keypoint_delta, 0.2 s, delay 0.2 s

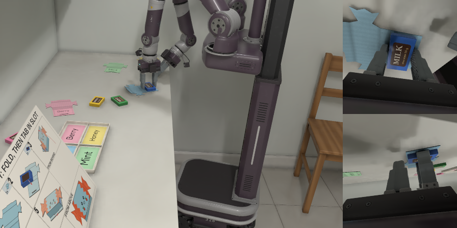R -26 662 1704, -64 70 -32, 44 -1 -90, 0. L -61 694 1624, 0 100 0, 89 0 45, 48. Base. Camera 712, 3 46 89, 100 -7 0

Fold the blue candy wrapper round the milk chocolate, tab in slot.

R500500500 L500492500509500504489500494 B500500500
